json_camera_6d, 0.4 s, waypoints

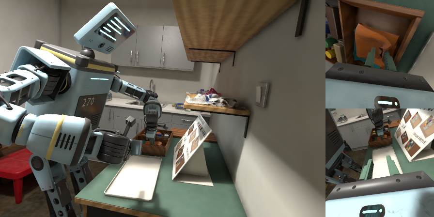R -120 140 682, 7 16 98, 99 9 -8, 38. L -68 229 1151, -2 87 49, -20 48 -85, 25. Base. Camera 1259, 9 -98 -15
{"right": {"position": [-0.120, 0.140, 0.682], "rotation": [0.104, -0.982, 0.156, 0.992, 0.092, -0.082], "gripper": 0.038}, "left": {"position": [-0.068, 0.229, 1.151], "rotation": [0.979, 0.119, -0.164, -0.201, 0.480, -0.854], "gripper": 0.025}, "base": [0.000, 0.000, 0.000]}

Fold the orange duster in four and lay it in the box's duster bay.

{"right": {"position": [-0.120, 0.140, 0.682], "rotation": [0.104, -0.982, 0.156, 0.992, 0.092, -0.082], "gripper": 0.038}, "left": {"position": [-0.067, 0.186, 1.149], "rotation": [0.980, 0.116, -0.164, -0.195, 0.354, -0.915], "gripper": 0.025}, "base": [0.000, 0.000, 0.000]}
